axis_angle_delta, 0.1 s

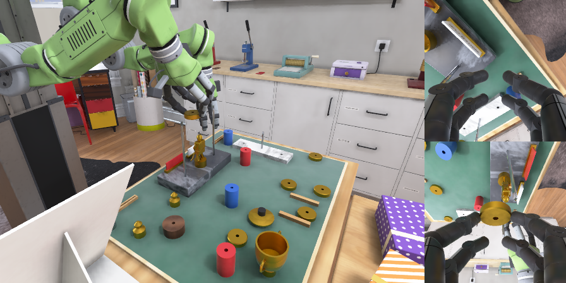R 531 -34 236, 14 51 -85, -97 22 -2, 36, tips 19 -25 146, 18 27 147, -18 16 144, -18 -17 144. L 503 150 114, 8 4 -100, -48 88 0, 18, tips 18 17 146, 18 -17 147, -18 -17 147, -18 17 147. Base. Camera 738 -568 424, -27 85 -45, 96 29 -1

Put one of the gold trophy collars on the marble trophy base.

right position: -2.9 -0.4 1.2; rotation: 0.02 0.17 0.98 6.6; gripper: 2.2; thumb: 0.0 0.6 -0.2; index: 0.0 -1.0 -0.3; middle: 0.0 -0.1 0.0; ring: 0.0 0.1 0.0
left position: 0.0 0.0 0.0; thumb: 0.0 0.0 0.0; index: 0.0 0.0 0.0; middle: 0.0 0.0 0.0; ring: 0.0 0.0 0.0
base: 0.0 0.0 0.0
